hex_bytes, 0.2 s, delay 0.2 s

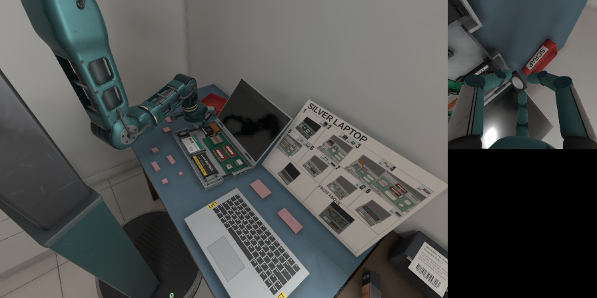R -41 550 733, 32 63 70, 20 -77 60, 38, tips 0 -31 153, 16 9 149, -27 16 153. Base. Camera 1419, 6 72 69, 100 -8 0

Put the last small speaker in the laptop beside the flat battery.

6047E97C97E462FAD6D8B800800800800800800800800800800800800
